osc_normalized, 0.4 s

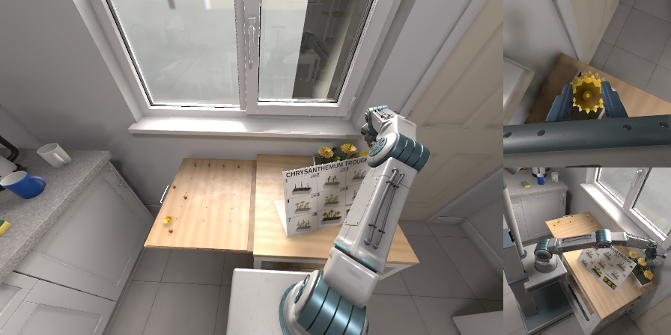R 732 -414 214, 26 -45 -85, -86 -51 0, 39. Base. Head 3 46. Camera 5 154 769, 70 3 -72, 5 -100 0

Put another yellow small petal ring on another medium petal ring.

[0.005, -0.013, -0.085, 0.000, 0.005, -0.005, 0.48, 0.000, 0.000, 0.000, 0.000, 0.000]
